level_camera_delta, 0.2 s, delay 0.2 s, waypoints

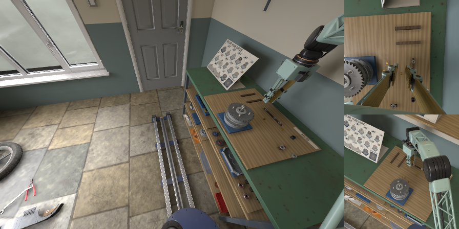R 633 507 550, -2 100 -1, 100 2 3, 28. Camera 647, 0 77 64, 100 0 0

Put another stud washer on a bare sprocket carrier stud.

R559563515501484498500
